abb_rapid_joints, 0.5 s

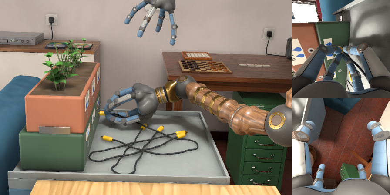R joints 62 83 -85 113 69 -87 152, 712 -341 290, 32 -5 -95, -22 -98 -2, 195, tips 0 -110 179, 109 0 179, 0 109 179, -109 0 179. L joints 37 25 -86 94 -38 -63 117, 795 49 51, 92 13 -36, -16 -73 -66, 7, tips 0 21 177, 14 2 174, 0 -5 175, -11 5 176. Torso joints 362. Camera 495 1308 510, 13 -95 -30, -99 -14 3
T_ROB_R: MoveAbsJ [61.8,83.4,-85.2,112.5,69.4,-87.1,152.2], vmax, fine, tool0;
T_ROB_R: g_MoveTo 195.4;
T_ROB_R: Set_thumb [0.0,-109.6,178.9];
T_ROB_R: Set_index [109.4,0.0,179.0];
T_ROB_R: Set_middle [0.0,109.4,179.0];
T_ROB_R: Set_ring [-109.4,0.0,179.0];
T_ROB_L: MoveAbsJ [37.5,25.2,-86.3,93.6,-38.1,-62.8,117.5], vmax, fine, tool0;
T_ROB_L: g_MoveTo 6.6;
T_ROB_L: Set_thumb [0.0,21.5,177.4];
T_ROB_L: Set_index [14.0,2.0,174.5];
T_ROB_L: Set_middle [-0.3,-4.8,174.6];
T_ROB_L: Set_ring [-10.8,4.6,176.0];
Set_torso [361.5];

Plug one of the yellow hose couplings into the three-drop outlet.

T_ROB_R: MoveAbsJ [61.7,83.3,-85.3,112.3,69.4,-87.0,152.2], vmax, fine, tool0;
T_ROB_L: MoveAbsJ [35.5,26.8,-84.1,91.0,-38.6,-62.0,119.2], vmax, fine, tool0;
T_ROB_L: g_MoveTo 0.0;
T_ROB_L: Set_thumb [0.0,-2.2,163.8];
T_ROB_L: Set_index [-12.1,0.0,156.0];
T_ROB_L: Set_middle [-0.4,22.9,153.2];
T_ROB_L: Set_ring [20.7,-0.4,153.7];
